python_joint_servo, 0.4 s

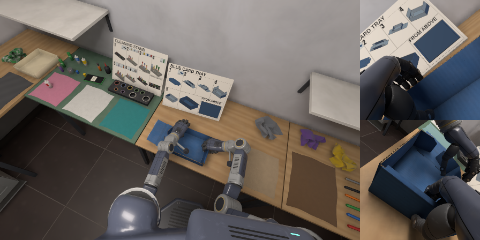R joints -37 30 49 69 24 -90 -90, 487 -16 25, 3 16 -99, 13 98 16, 11, tips 16 38 122, 20 64 125, 4 64 124, -12 64 121, -27 62 109. L joints 43 10 -49 81 37 -24 -33, 588 147 50, 48 -15 -86, -82 26 -50, 51, tips 15 -13 124, 21 -80 125, 4 -79 125, -12 -80 121, -27 -83 109. Torso joints 600. Base. Camera 96 121 1004, 50 7 -86, 22 -98 5
right.servo_j([-0.647, 0.531, 0.859, 1.202, 0.410, -1.567, -1.579])
right.gripper.move(0.011)
right.move_thumb(0.016, 0.038, 0.122)
right.move_index(0.020, 0.064, 0.125)
right.move_middle(0.004, 0.064, 0.124)
right.move_ring(-0.012, 0.064, 0.121)
right.move_little(-0.027, 0.062, 0.109)
left.servo_j([0.757, 0.178, -0.851, 1.420, 0.652, -0.423, -0.568])
left.gripper.move(0.051)
left.move_thumb(0.015, -0.013, 0.124)
left.move_index(0.021, -0.080, 0.125)
left.move_middle(0.004, -0.079, 0.125)
left.move_ring(-0.012, -0.080, 0.121)
left.move_little(-0.027, -0.083, 0.109)
torso.move(0.600)
base.move(0.000, 0.000, 0.000)

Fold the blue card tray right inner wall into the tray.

right.servo_j([-0.649, 0.527, 0.863, 1.201, 0.413, -1.561, -1.579])
right.gripper.move(0.000)
right.move_thumb(0.019, 0.060, 0.112)
right.move_index(0.020, 0.048, 0.118)
right.move_middle(0.004, 0.056, 0.121)
right.move_ring(-0.012, 0.060, 0.120)
right.move_little(-0.028, 0.061, 0.109)
left.servo_j([0.837, 0.310, -0.904, 1.500, 0.771, -0.678, -0.602])
left.gripper.move(0.044)
left.move_thumb(0.015, -0.017, 0.124)
left.move_index(0.021, -0.077, 0.126)
left.move_middle(0.004, -0.078, 0.125)
left.move_ring(-0.012, -0.079, 0.121)
left.move_little(-0.027, -0.080, 0.109)
